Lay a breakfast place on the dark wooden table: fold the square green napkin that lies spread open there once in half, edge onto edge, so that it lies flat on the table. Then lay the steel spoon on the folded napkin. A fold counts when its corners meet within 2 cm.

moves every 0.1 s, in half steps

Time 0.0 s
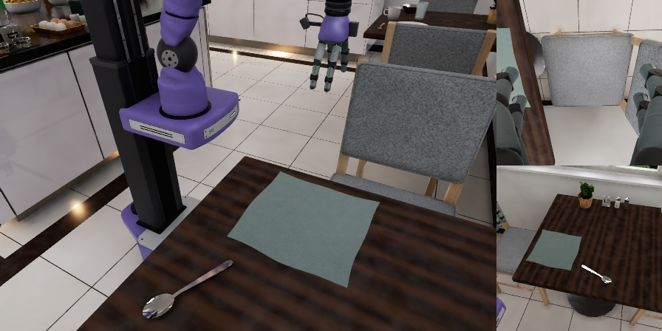C536 R554584458500600500548500587126t518426647i518574647m482574647r482426647e480488479

hold
R494504485t500506500i500494500m500494500r500506500
R487512462t500512500i500489500m500489500r500511500
R479520441t500511500i500489500m500489500r500511500
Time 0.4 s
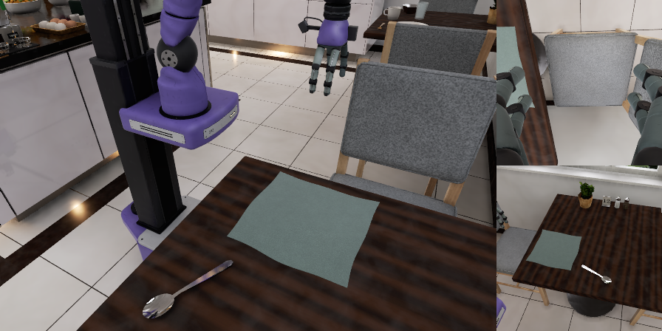C536 R552586452500600500548500587113t518435647i518565647m482565647r482435647e480488478

R476524430t500509499i500490499m500490499r500510499
R474526424t500506500i500489500m500489500r500511500
R474526422t500505500i500489500m500489500r500511500
R472526425t500505500i500488500m500488500r500512500
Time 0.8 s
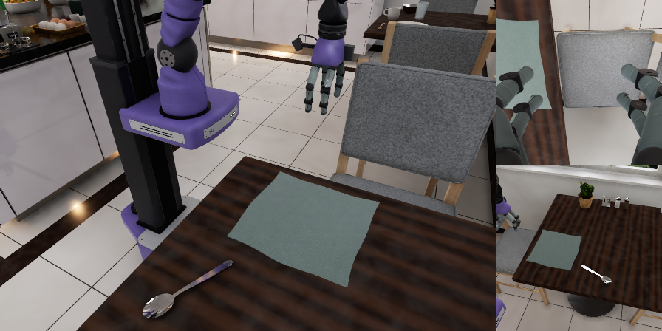C536 R546592435500600500548500588092t518444647i518552647m482552647r482448647e482490472

R472524425t500507500i500489500m500489500r500511500
R472526423t500508500i500489500m500489500r500511500
R474526422t500508500i500488500m500488500r500512500
R474526422t500509500i500488500m500488500r500512500
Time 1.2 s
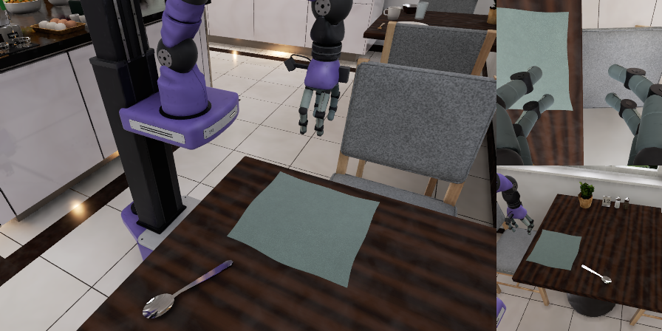C536 R541597420500600500548500588071t518453647i518539647m482539647r482461647e485492465

R474526422500502500500t500509500i500495500m500495500r500505500
R474526422t500509500i500495500m500495500r500505500
R472526425t500511500i500496500m500496500r500504500
R472524425t500503500i500492499m500492499r500508499
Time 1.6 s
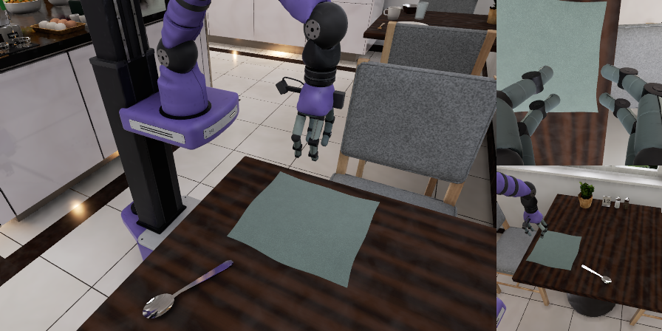C536 R534603401500600501549499587049t518466647i518531647m482531647r482469647e487497455

R474526422t500512497i500479494m500479494r500521494
R474526422t500503500i500501500m500501500r500499500
R472526425i500506501m500506501
R472528425t500498501r500490502e510532455
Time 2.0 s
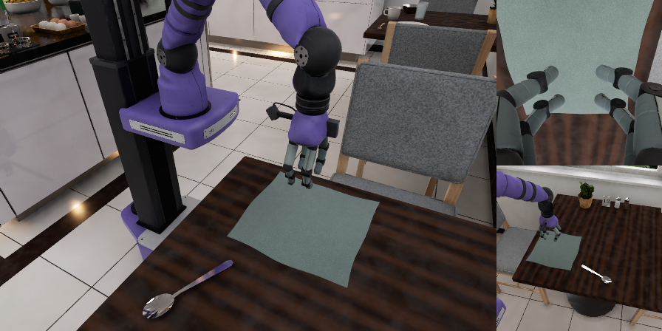C536 R528609383500600501549499587041t518470647i518527646m482527646r482472646e489503444

R475532426i500504501m500504501
R478538429
R474544432
R478548438
